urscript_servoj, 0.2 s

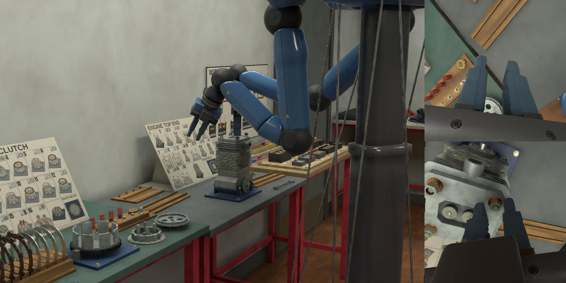R joints -42 38 73 0 -111 157, 500 159 1041, 0 0 -100, -91 42 0, 21. L joints 31 -14 143 0 -98 126, 364 390 1066, 44 27 -85, -28 -86 -42, 22. Torso joints 782. Base. Camera -1344 1064 1349, 90 -39 -17, -40 -92 0
servoj([-0.7272, 0.6645, 1.2790, 0.0014, -1.9398, 2.7367]) # right
rq_move(198) # right
servoj([0.5493, -0.2492, 2.5012, -0.0015, -1.7040, 2.2051]) # left
rq_move(195) # left
set_torso([0.782])
set_base([0.000, 0.000, 0.0000])

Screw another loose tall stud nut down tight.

servoj([-0.7261, 0.6696, 1.3076, 0.0048, -1.9619, 2.5809]) # right
set_base([0.000, 0.000, -0.0001])
